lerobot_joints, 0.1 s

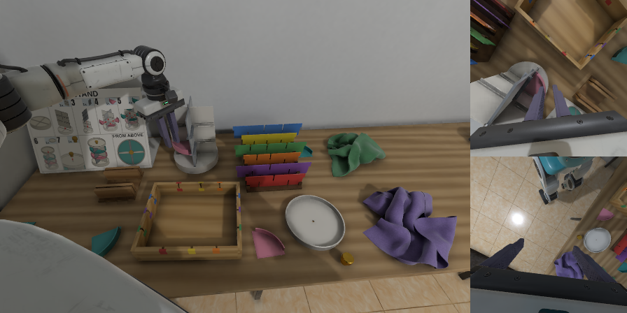R joints 112 70 -78 126 -64 111 -83, 310 -291 343, 0 0 -100, 58 81 0, 128. L joints 89 62 -93 73 90 -86 89, 514 468 155, 1 0 -100, -98 22 -1, 22. Torso joints 394. Base. Camera 143 38 587, 64 33 -69, 46 -89 0
{"right_j1.pos": 111.5, "right_j2.pos": 70.4, "right_j3.pos": -77.8, "right_j4.pos": 126.4, "right_j5.pos": -63.6, "right_j6.pos": 110.9, "right_j7.pos": -82.5, "right_grip.pos": 100, "left_j1.pos": 88.9, "left_j2.pos": 61.9, "left_j3.pos": -92.9, "left_j4.pos": 72.9, "left_j5.pos": 90.3, "left_j6.pos": -85.6, "left_j7.pos": 88.5, "left_grip.pos": 17, "t1.pos": 393.7, "forward.pos": 0.0, "left.pos": 0.0, "turn_left.pos": 0.0}

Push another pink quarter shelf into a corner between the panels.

{"right_j1.pos": 111.5, "right_j2.pos": 70.4, "right_j3.pos": -77.9, "right_j4.pos": 126.4, "right_j5.pos": -63.7, "right_j6.pos": 110.8, "right_j7.pos": -82.6, "right_grip.pos": 100, "left_j1.pos": 90.1, "left_j2.pos": 66.1, "left_j3.pos": -92.0, "left_j4.pos": 83.2, "left_j5.pos": 90.2, "left_j6.pos": -88.0, "left_j7.pos": 94.5, "left_grip.pos": 20, "t1.pos": 393.7, "forward.pos": 0.0, "left.pos": 0.0, "turn_left.pos": 0.0}
